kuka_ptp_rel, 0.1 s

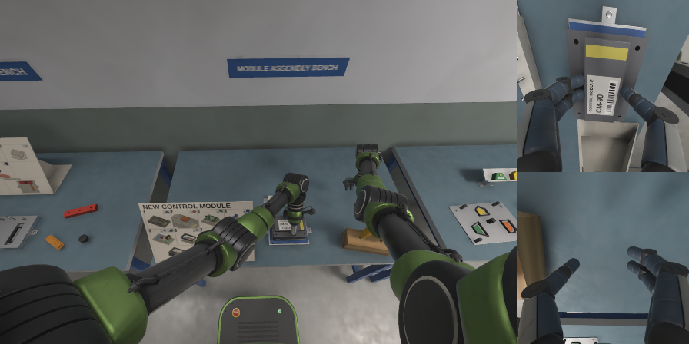R joints 22 42 32 -19 -110 -29, 568 -450 105, 0 0 -100, 99 12 0, 69, tips 0 -43 146, 12 42 147, -12 43 147. L joints -40 35 41 25 -107 42, 447 -149 85, 1 1 -100, -100 -1 -1, 49, tips 0 33 145, 12 -33 147, -12 -33 146. Torso joints 823. Base. Camera 108 -4 968, 57 -1 -82, -2 -100 0

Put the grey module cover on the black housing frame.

R: GRIP(68.4)
L: PTP_REL {A1 -0.03, A2 0.15, A3 -0.61, A4 -0.04, A5 0.43, A6 -0.19}
L: GRIP(33.6)
